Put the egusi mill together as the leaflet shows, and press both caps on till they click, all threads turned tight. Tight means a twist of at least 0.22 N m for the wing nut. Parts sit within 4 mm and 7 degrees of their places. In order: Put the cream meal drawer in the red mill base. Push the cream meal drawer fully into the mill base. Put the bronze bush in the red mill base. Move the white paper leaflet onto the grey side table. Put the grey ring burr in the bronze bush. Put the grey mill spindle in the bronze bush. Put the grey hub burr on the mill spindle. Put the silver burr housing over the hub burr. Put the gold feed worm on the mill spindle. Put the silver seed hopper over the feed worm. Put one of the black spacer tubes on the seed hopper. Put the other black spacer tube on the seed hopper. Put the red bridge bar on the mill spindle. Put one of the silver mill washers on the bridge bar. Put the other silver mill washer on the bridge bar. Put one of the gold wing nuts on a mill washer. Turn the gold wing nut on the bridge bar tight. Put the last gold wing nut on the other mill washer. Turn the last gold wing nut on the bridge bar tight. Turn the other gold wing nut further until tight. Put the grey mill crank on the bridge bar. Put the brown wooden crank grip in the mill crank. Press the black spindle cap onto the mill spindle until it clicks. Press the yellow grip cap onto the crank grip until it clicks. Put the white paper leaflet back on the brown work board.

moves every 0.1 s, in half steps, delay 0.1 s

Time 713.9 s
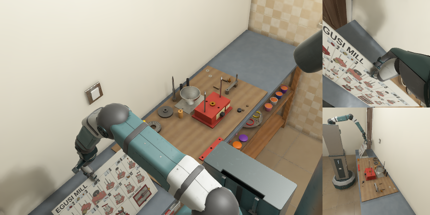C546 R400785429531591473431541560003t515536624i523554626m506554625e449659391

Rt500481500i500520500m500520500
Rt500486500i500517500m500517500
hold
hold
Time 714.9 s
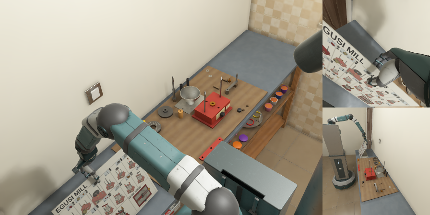C546 R399784430531591473431541560047t515516625i523578626m506578626e449658391

R483440515t501474499i500525499m500528500
R485442512t500479498m500521499
R484448507502496501500i500509498
R479460499507490504500i500505499
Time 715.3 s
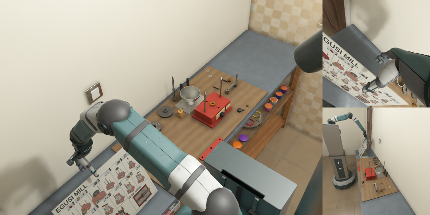C546 R396773432530592474431540560096t515490624i523602625m507605626e451652389

R462478488514478511500
R444492479522466514500
R428500472531456519500
R420504469534454521500
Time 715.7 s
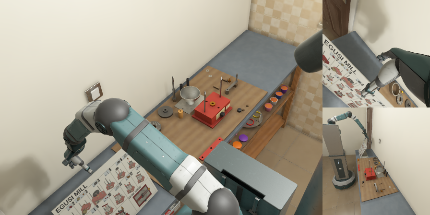C546 R387769431526596491418527550096t515488623i524606624m507606625e448650384

R423504468536456522500
R431504471533460518500
R446504478526470514500
R460502485519480512500
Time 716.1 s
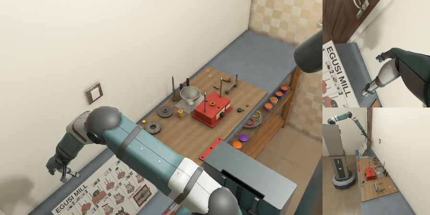C546 R371770426511597521403505525096t515488623i524606624m507606625e444652379

R479502492510490506500
hold
hold
hold
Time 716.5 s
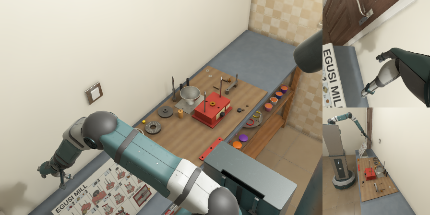C546 R367770425505596527402500519096t515488623i524606624m507606625e443653378

B499500500
B494500500
B487500500
B480500500
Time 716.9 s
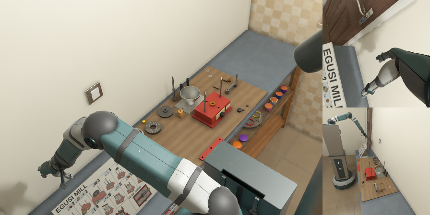C546 R368770426505596527402500519096t515488623i524606624m507606625e445653380

B474500500
B468500500
B461500500
B456500500
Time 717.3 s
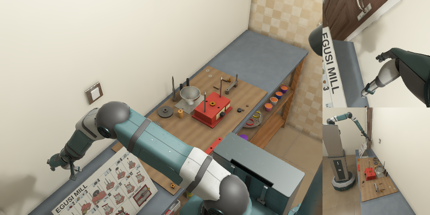C546 R377770436505596527402500519096t515488623i524606624m507606625e454653390

B450500501
B445500501
B441500500
B437500500
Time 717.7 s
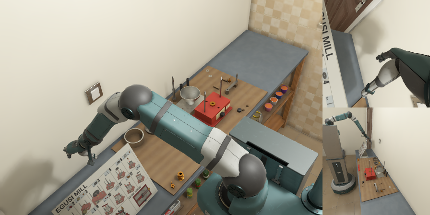C546 R395770455505596527402500519096t515488623i524606624m507606625e469653406

B433500500
B430500501
B428500500
B427500500
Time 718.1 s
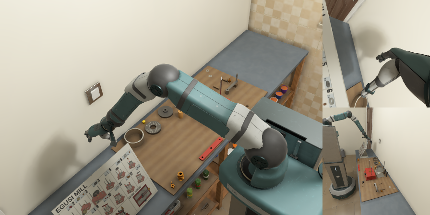C546 R413770474505596527402500519096t515488623i524606624m507606625e489653427

B426500500
B425500501
B425500501
B426500501
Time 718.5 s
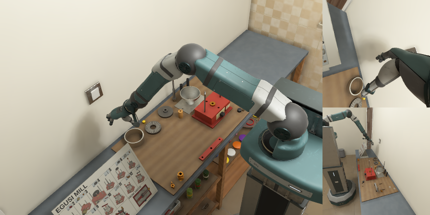C546 R435770496505596527402500519096t515488623i524606624m507606625e511653450

B428500500
B429500500
B432500500
B435500501
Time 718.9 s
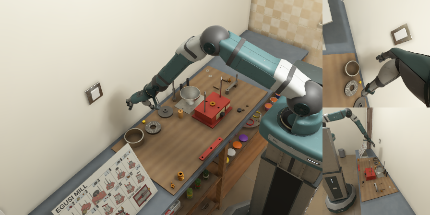C546 R455770518505596527402500519096t515488623i524606624m507606625e531653472

B439500500
B443500500
B448500500
B453500501
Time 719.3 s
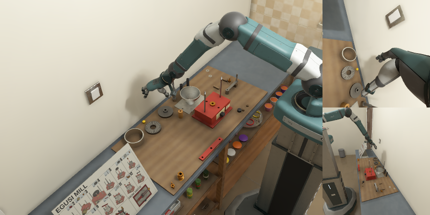C546 R472770536505596527402500519096t515488623i524606624m507606625e548653490

B459500500
B465500500
B471500500
B478500500
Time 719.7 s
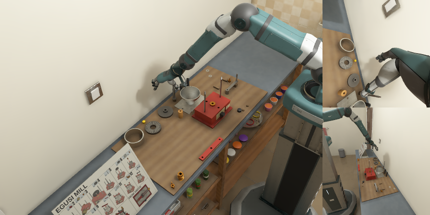C546 R482770547505596527402500519096t515488623i524606624m507606625e559653501

B484500500
B491500500
hold
hold
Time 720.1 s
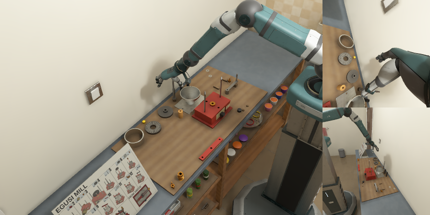C546 R486770551505596527402500519096t515488623i524606624m507606625e562653505

hold
hold
hold
R500502500
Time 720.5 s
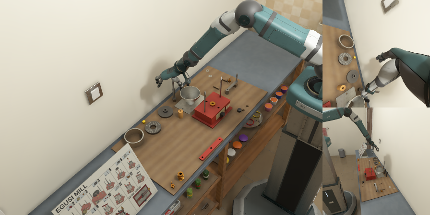C546 R485770551505596527402500519096t515488623i524606624m507606625e562653505

R498508499e500508500
R500516500e500518500
R500526500e500528500
R500536500e500536500
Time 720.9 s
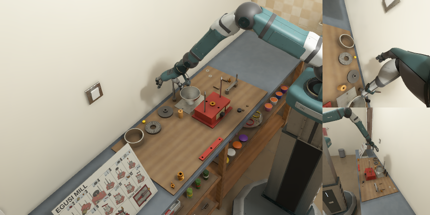C546 R485775551505596527402500519096t515488623i524606624m507606625e562656505

R501546498e499544502
R500552500e497548501
R500546500e499544502
R500540500e500540500
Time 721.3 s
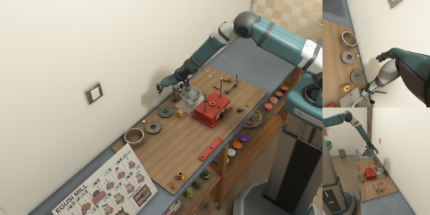C546 R485784551505596527402500519096t515488623i524606624m507606625e561666505

R501540498e500540500
R501538498e500540500
R500540500e500540500
R500540500e500540500
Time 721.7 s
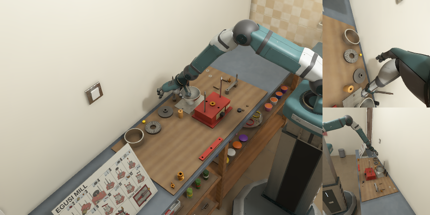C546 R485793550505596527402500519096t515488623i524606624m507606625e561674505

R500538500e500540500
R500540500e500542500
R500542500e500544500
R500546500e500546500
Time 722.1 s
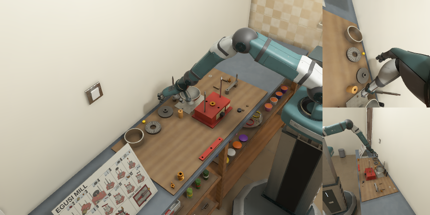C546 R485801550505596527402500519096t515488623i524606624m507606625e561683505

R500544500e500544500
R500544500e500544500
R500542500e500542500
R500540500e500540500
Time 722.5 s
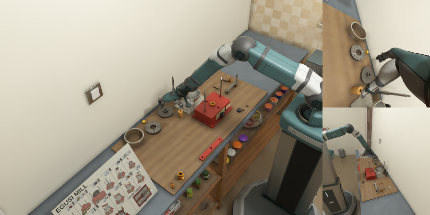C546 R485811551505596527402500519096t515488623i524606624m507606625e561693505

R500538500e500538500
R501536498e500538500
R501538498e500538500
R500538500e500540500
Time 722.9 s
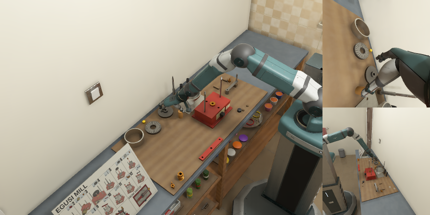C546 R485819550505596527402500519096t515488623i524606624m507606625e561701505

R500540500e500540500
R500534500e503536499
R500524500e504528498
R500514500e503518499
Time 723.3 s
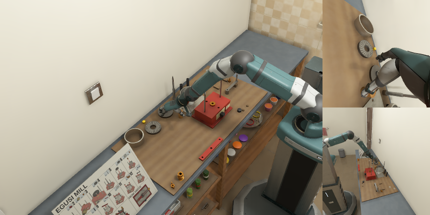C546 R485826550505596527402500519096t515488623i524606624m507606625e562708505

hold
hold
R479502492500496500500
R452502482500494500500
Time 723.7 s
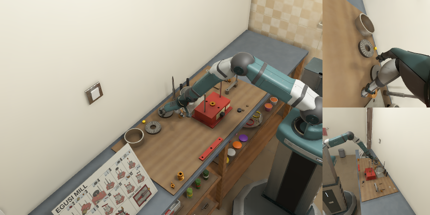C546 R484827550505596527402500518096t515488623i524606624m507606625e561710504

R428502471500490500500
R413502466500488500500
R408500463500488500500
R414500464500490500500
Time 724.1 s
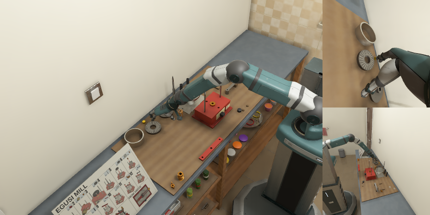C546 R464827543503596527400501509096t515488623i524606624m507606625e555719500

R433500472501492503500
R455500478501494503500
R477500488
hold
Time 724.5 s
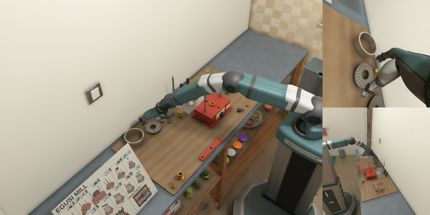C546 R456827539502596528400500506096t515488623i524606624m507606625e552727498

R499502497500500500500
hold
R500500500
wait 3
R501520506
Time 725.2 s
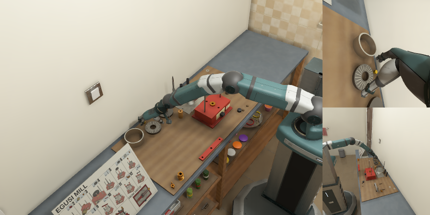C546 R456827539502596527400500506096t515488623i524606624m507606625e552727497

R501540513500502500500
R499552516
R499550516500502500500
R501544513
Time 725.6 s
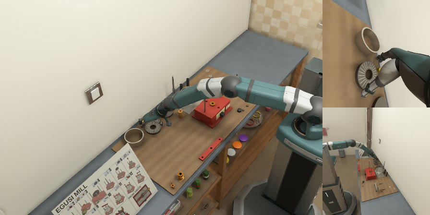C546 R456836542502596527400500507096t515488623i524606624m507606625e551736499

R502534511
R501520506
hold
hold
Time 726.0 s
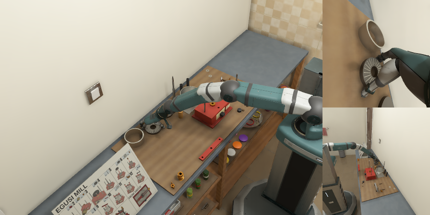C546 R456841543502596528400500507096t515488623i524606624m507606625e551741500

hold
Rt500505501i500495501m500494500
hold
Rt500508501i500493501m500494500
Rt500507500i500494500m500494500
Rt500506500m500494500
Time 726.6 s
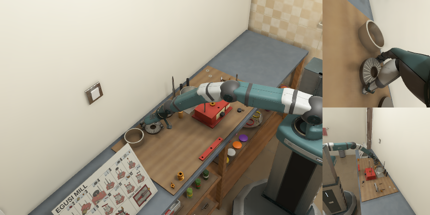C546 R456841543502596528400500507088t515496624i523599625m506598625e551741500

R502502501500500500500t500500501i501494500m500494500
Ri501493500m500500501
Ri501493500
R502502501t500499500i500496501
Rt500512502i500493502m500493500
